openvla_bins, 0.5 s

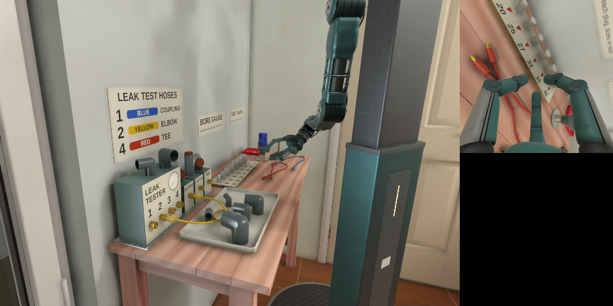R 198 8 1270, -84 44 32, -4 -64 77, 31, tips 0 -24 153, 20 12 153, -20 12 153. Base. Camera 1211, 1 -97 -24

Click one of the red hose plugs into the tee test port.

133 146 123 129 60 111 53 128 128 128 128 128 128 128 128 128 128 128 128
